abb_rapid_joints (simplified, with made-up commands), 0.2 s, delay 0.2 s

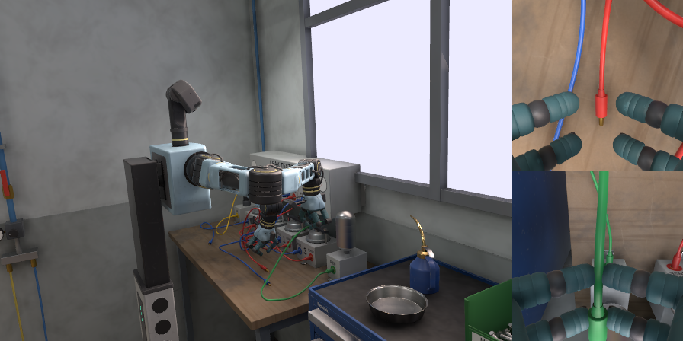R joints 74 81 -77 120 85 -87 -53, 406 -338 220, 4 0 -100, -2 100 0, 1, tips 19 -8 107, 19 9 107, -19 12 106, -19 -12 106. L joints 67 -14 -102 72 77 -96 -74, 312 -82 74, -11 32 -94, 96 29 -1, 24, tips 19 20 109, 19 -20 109, -19 -20 109, -19 20 109. Torso joints 825. Base. Camera -325 -1436 674, 42 89 -17, 90 -44 -7
T_ROB_R: MoveAbsJ [74.0,81.2,-77.1,120.1,84.7,-86.7,-52.6], v10, fine, tool0;
T_ROB_R: g_MoveTo 0.9;
T_ROB_R: Set_thumb [18.5,-7.8,106.9];
T_ROB_R: Set_index [18.6,9.3,106.9];
T_ROB_R: Set_middle [-18.6,11.7,106.1];
T_ROB_R: Set_ring [-18.6,-11.8,106.0];
T_ROB_L: MoveAbsJ [67.1,-13.9,-102.0,71.6,76.6,-96.5,-73.9], v10, fine, tool0;
T_ROB_L: g_MoveTo 23.8;
T_ROB_L: Set_thumb [18.6,19.8,108.8];
T_ROB_L: Set_index [18.6,-20.1,108.8];
T_ROB_L: Set_middle [-18.6,-19.9,109.0];
T_ROB_L: Set_ring [-18.6,19.8,108.9];
Set_torso [824.9];
Set_base [0.0,0.0,0.0];

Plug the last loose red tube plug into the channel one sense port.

T_ROB_R: MoveAbsJ [74.0,81.2,-77.1,120.0,84.7,-86.8,-52.6], v10, fine, tool0;
T_ROB_R: g_MoveTo 0.4;
T_ROB_R: Set_thumb [18.5,8.2,91.9];
T_ROB_R: Set_index [18.6,-13.8,81.8];
T_ROB_R: Set_middle [-18.6,-10.4,83.8];
T_ROB_R: Set_ring [-18.6,10.1,83.8];
T_ROB_L: MoveAbsJ [66.7,-13.0,-102.4,72.4,76.0,-95.3,-73.7], v20, fine, tool0;
T_ROB_L: g_MoveTo 23.6;
T_ROB_L: Set_thumb [18.6,20.2,109.0];
T_ROB_L: Set_index [18.6,-20.1,108.9];
T_ROB_L: Set_middle [-18.6,-20.3,109.2];
T_ROB_L: Set_ring [-18.6,20.3,109.1];
Set_base [0.1,0.0,0.0];
